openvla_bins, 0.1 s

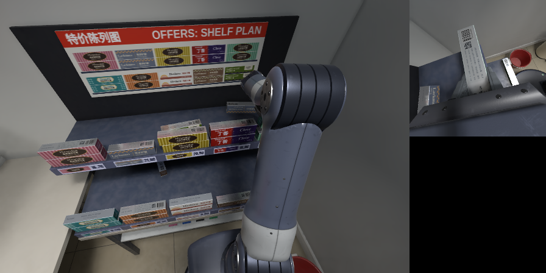R 303 -74 711, 61 48 63, 13 72 -68, 41. Base. Head -10 46. Camera 840, 0 -70 -72

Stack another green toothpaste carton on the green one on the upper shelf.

128 130 130 128 128 126 72 128 128 128 128 128
